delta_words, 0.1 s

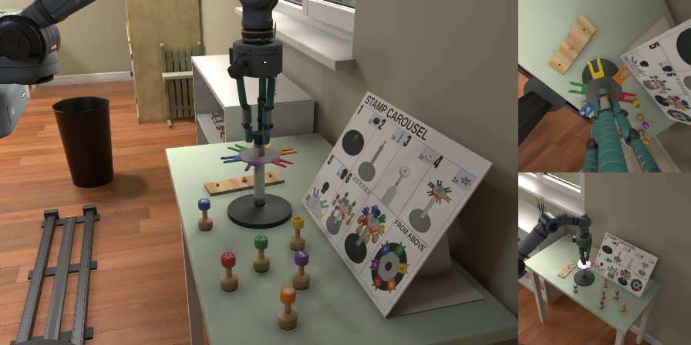R -4 378 1015, 0 100 0, 97 0 26, 27. Camera 570, 0 42 91, 100 1 0

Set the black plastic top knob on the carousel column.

R right 1 away 1 cw 23 close 27
